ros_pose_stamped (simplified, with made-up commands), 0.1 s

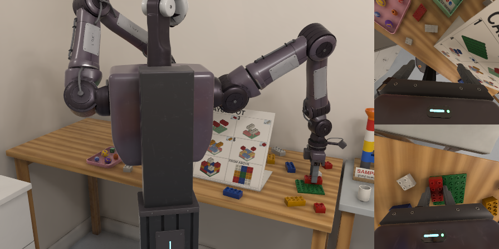R 156 -595 30, 0 0 -100, -94 33 0, 30. L 371 -50 237, 0 0 -100, 0 -100 0, 110. Base. Camera -1033 104 663, 94 -16 -31, -17 -99 1
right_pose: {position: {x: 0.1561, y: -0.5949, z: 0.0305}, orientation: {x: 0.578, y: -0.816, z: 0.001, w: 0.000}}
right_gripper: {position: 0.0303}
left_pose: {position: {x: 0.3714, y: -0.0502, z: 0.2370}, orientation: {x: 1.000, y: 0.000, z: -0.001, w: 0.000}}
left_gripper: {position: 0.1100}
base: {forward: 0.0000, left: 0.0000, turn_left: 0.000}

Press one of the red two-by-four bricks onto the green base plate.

right_pose: {position: {x: 0.1561, y: -0.5948, z: 0.0209}, orientation: {x: 0.578, y: -0.816, z: 0.000, w: 0.000}}
right_gripper: {position: 0.0205}
left_pose: {position: {x: 0.3717, y: -0.0512, z: 0.2369}, orientation: {x: 1.000, y: 0.000, z: -0.001, w: 0.000}}
base: {forward: 0.0000, left: 0.0001, turn_left: 0.000}
